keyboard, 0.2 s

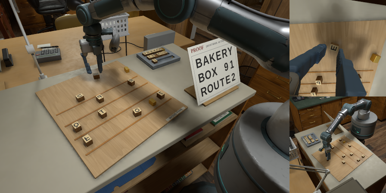R -204 456 710, -1 100 0, 91 0 40, 33. Base. Camera 514, 2 66 75, 100 -3 0

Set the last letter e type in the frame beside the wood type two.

> d1 w1
